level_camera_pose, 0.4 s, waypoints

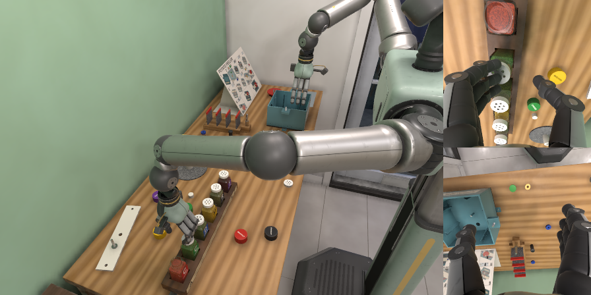R 324 589 1157, -1 100 0, -37 0 -93, 126, tips 0 -75 145, 23 74 147, 0 74 147, -23 74 147. L -174 733 545, 1 100 -1, -94 2 35, 48, tips 0 34 145, 23 -32 146, 0 -32 145, -23 -33 146. Base. Camera 859, -3 60 80, 100 5 0
R581647539499600500463500407126t500500500i500500500m500500500r500500500 L457683386501600499406502535048t500500500i500500500m500500500r500500500 B500500500

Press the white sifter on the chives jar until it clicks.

R580647540499600501463500407126 L456687386501600500407501536050i500499501m500498502
